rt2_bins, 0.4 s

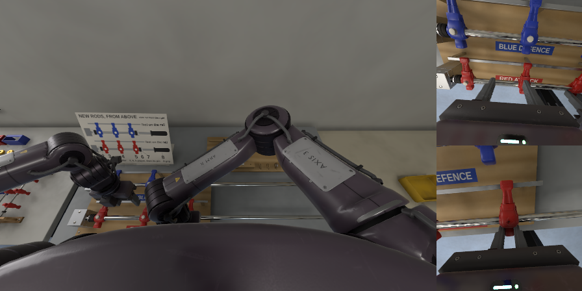R 192 113 83, -2 -1 -100, 1 -100 1, 19. L 257 330 144, -14 0 -99, 0 -100 0, 60. Base. Head 0 56. Camera 124 0 712, 56 0 -83, 0 -100 0

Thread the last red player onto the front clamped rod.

0 128 129 128 128 128 128 183 128 129 128 128 128 128 116 128 128 128 128 128
